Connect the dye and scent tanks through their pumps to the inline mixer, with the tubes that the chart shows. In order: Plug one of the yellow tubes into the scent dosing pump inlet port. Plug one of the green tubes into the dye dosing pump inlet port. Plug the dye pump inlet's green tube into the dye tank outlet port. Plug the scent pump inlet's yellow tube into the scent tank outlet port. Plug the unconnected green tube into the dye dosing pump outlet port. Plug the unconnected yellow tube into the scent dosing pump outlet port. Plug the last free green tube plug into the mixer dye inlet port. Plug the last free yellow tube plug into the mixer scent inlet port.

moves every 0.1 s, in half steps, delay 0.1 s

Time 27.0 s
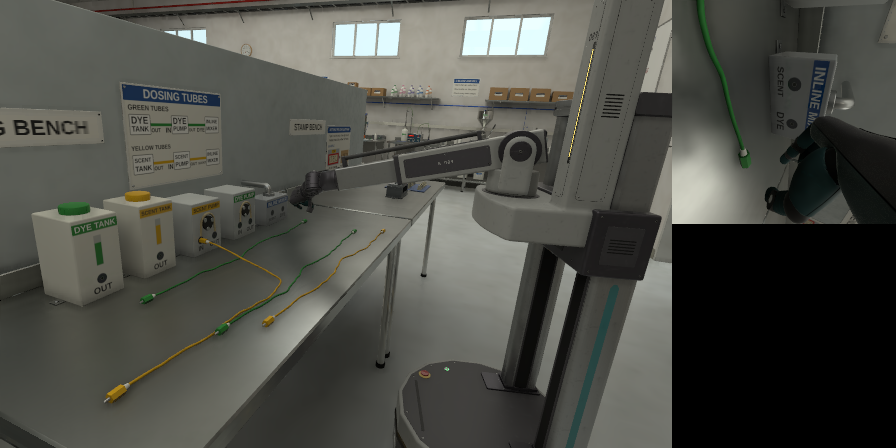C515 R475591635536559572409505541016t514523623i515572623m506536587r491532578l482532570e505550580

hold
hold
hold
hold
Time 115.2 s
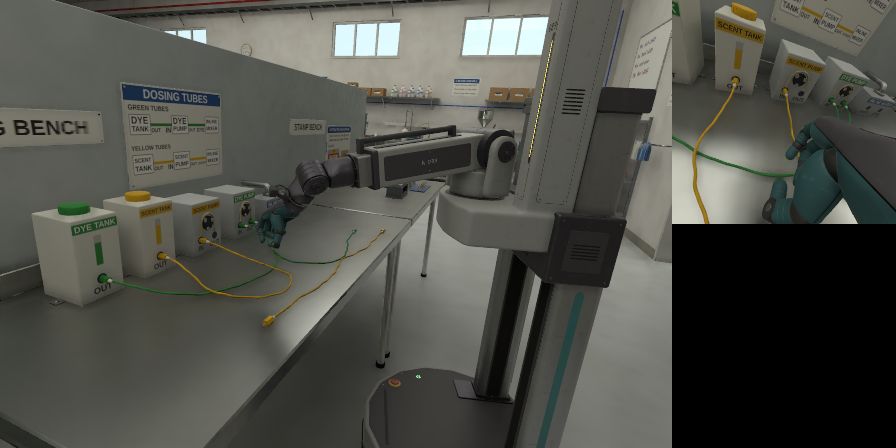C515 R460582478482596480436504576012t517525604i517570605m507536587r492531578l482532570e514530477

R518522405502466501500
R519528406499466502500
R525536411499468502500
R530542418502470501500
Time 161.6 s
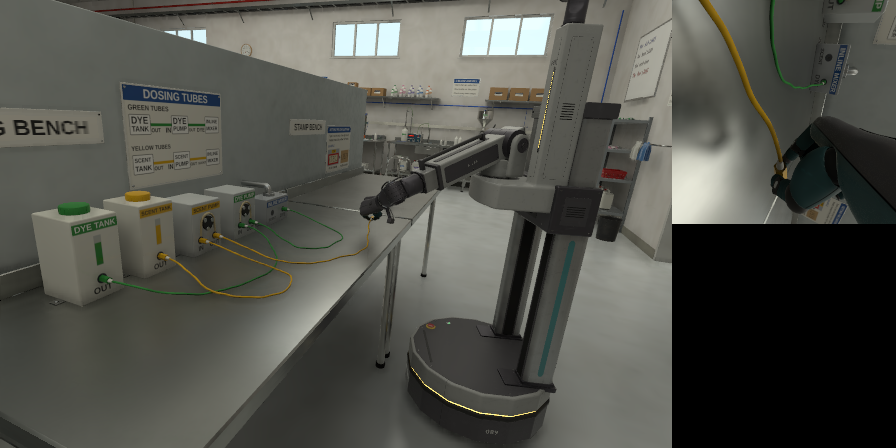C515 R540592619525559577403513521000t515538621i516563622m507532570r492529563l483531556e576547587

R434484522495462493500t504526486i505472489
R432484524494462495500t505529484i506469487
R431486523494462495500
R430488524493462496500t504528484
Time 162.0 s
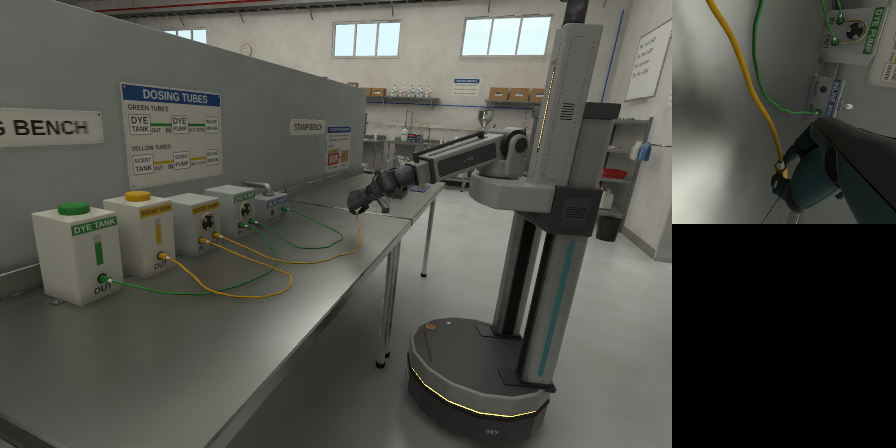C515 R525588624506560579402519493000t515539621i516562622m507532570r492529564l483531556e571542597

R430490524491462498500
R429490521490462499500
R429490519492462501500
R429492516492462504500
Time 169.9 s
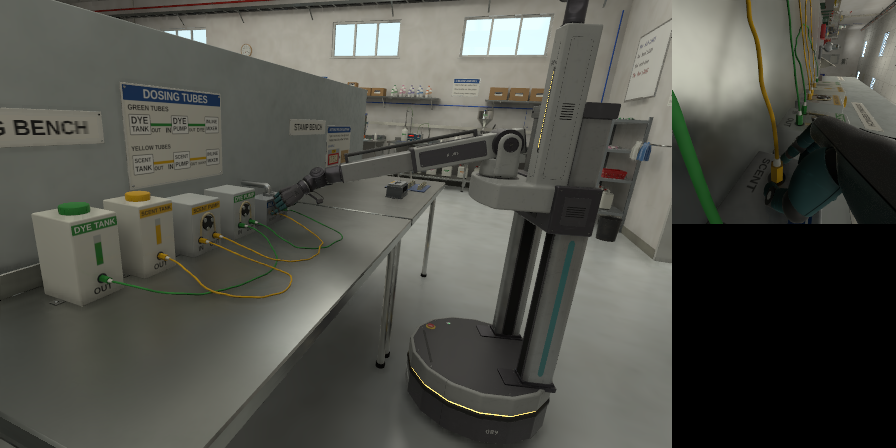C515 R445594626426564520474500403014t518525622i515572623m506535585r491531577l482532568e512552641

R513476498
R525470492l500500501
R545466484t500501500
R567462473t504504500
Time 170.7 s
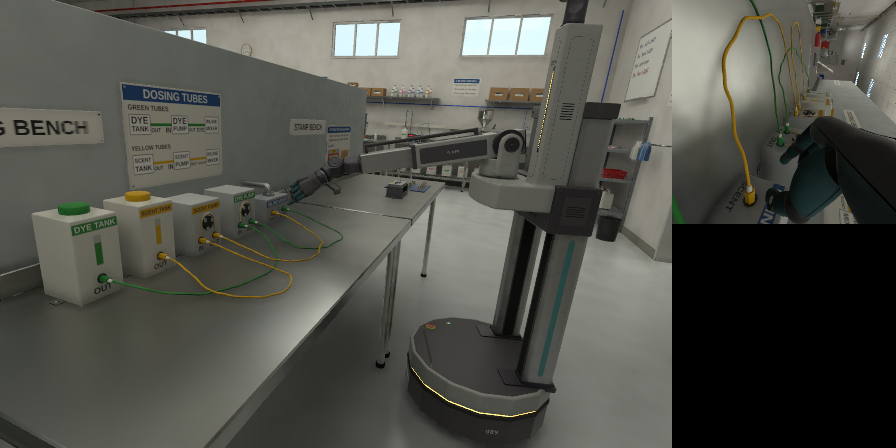C515 R467579617425564520474500403016t514523622i515572623m506536587r491531578l482533570e536538632

R577452468
R577452468
R566456475
R549468479
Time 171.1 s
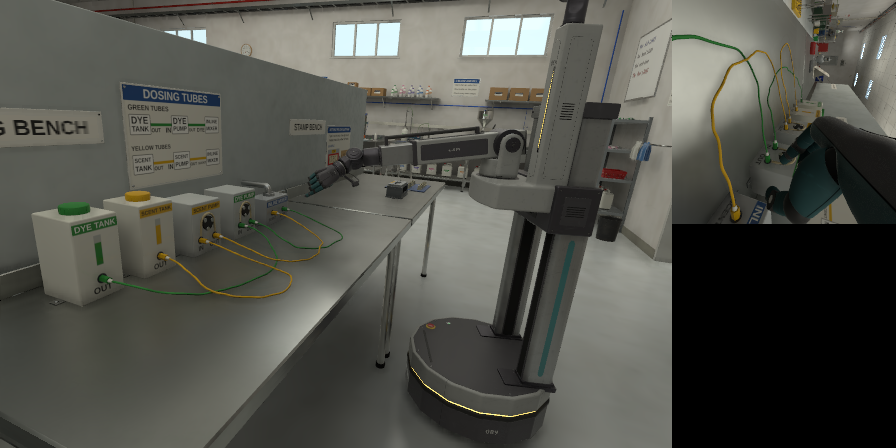C515 R484568610425564520474500404015t515523622i515572623m506536587r491531578l482533570e553529626

R530480486
R511492496
hold
hold
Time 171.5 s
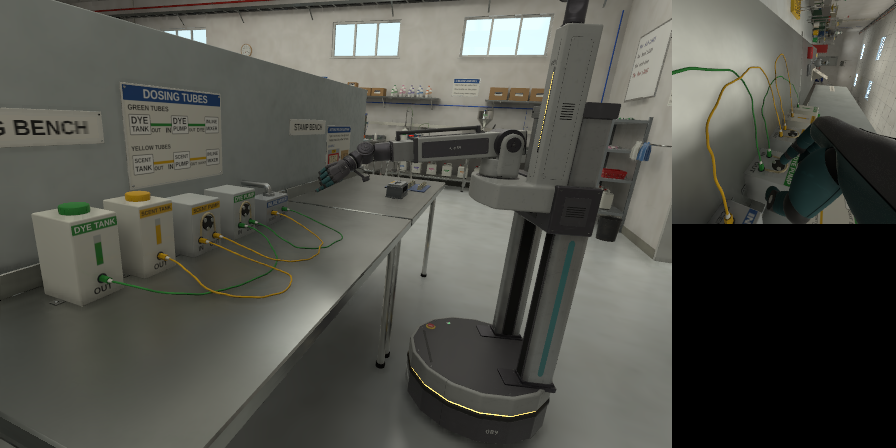C515 R490564607426564520474500403015t515523622i515572623m506536587r491531578l482533570e557526624

hold
hold
hold
hold
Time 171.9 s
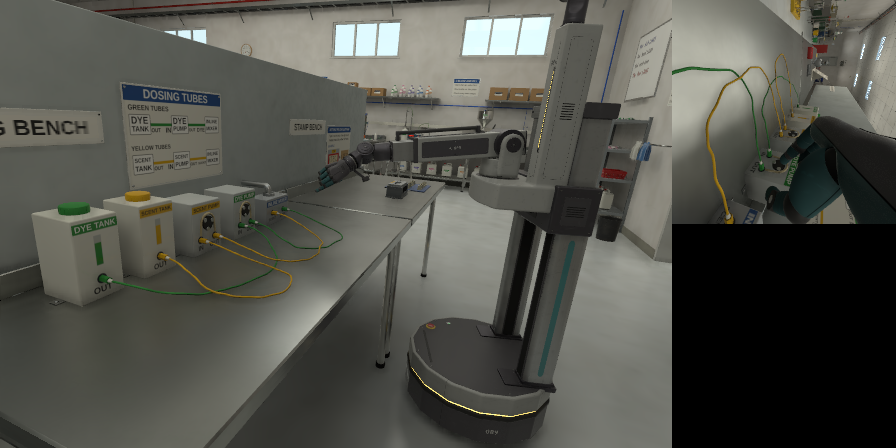C515 R490564607426564520474500403015t515523622i515572623m506536587r491531578l482533570e557526625

hold
hold
hold
hold
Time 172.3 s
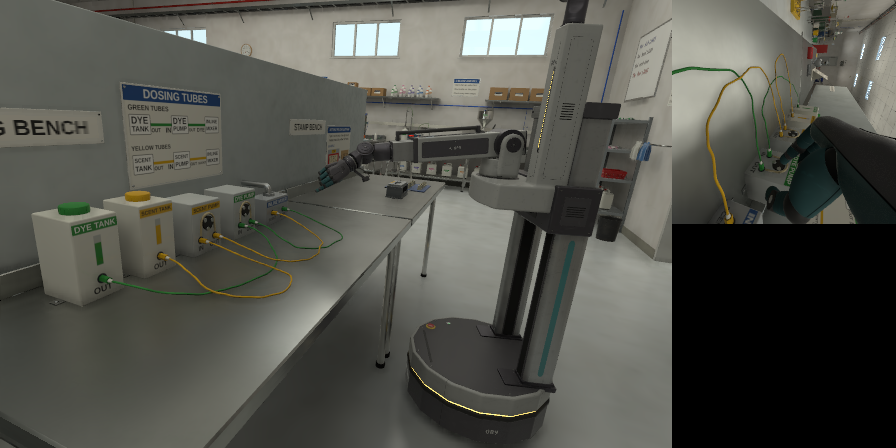C515 R490564607426564520474500403015t515523622i515572623m506536587r491531578l482533570e557526625

done
